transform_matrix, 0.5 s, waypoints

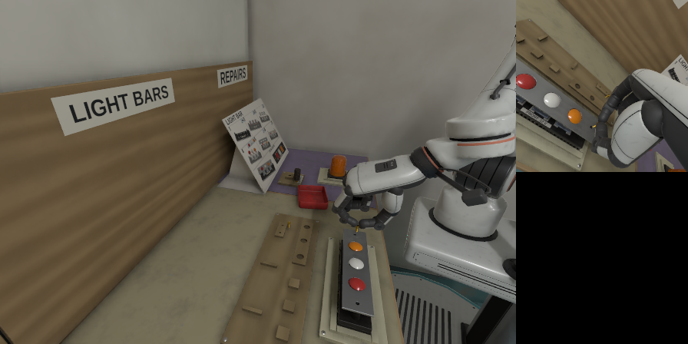R 305 336 92, 12 -11 -99, 96 27 9, 0, tips 24 54 155, 27 77 157, 9 64 89, -15 61 80, -31 59 72. Base. Camera 238 851 471, 50 -74 -45, -83 -56 0
matrix: -0.259 0.959 0.120 0.305 0.956 0.272 -0.107 0.336 -0.135 0.087 -0.987 0.092; gripper: 0.000; thumb: 0.024 0.054 0.155; index: 0.027 0.077 0.157; middle: 0.009 0.064 0.089; ring: -0.015 0.061 0.080; little: -0.031 0.059 0.072
base: 0.000 0.000 0.000

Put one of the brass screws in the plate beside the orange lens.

matrix: -0.242 0.953 0.184 0.307 0.954 0.268 -0.132 0.337 -0.175 0.143 -0.974 0.087; thumb: 0.025 0.060 0.152; index: 0.027 0.072 0.155; ring: -0.015 0.062 0.079; little: -0.030 0.059 0.072
